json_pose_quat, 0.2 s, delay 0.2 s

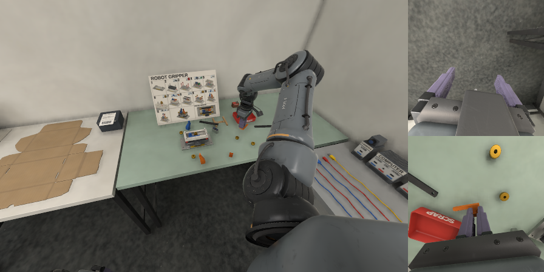R 14 -815 849, 0 0 -100, 54 84 0, 11. L 487 -49 774, 0 0 -100, 0 -100 0, 94. Base. Head -84 44. Camera 168 -82 1447, 7 -72 -69, -99 -10 0
{"right": {"position": [0.014, -0.815, 0.849], "rotation": [0.000, -0.282, -0.960, 0.001], "gripper": 0.011}, "left": {"position": [0.487, -0.049, 0.774], "rotation": [0.000, -1.000, 0.000, 0.000], "gripper": 0.094}, "base": [0.000, 0.000, 0.000], "head": [-1.466, 0.766]}

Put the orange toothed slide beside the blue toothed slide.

{"right": {"position": [0.090, -0.780, 0.882], "rotation": [0.001, 0.116, -0.993, -0.001], "gripper": 0.000}, "left": {"position": [0.488, -0.049, 0.775]}}
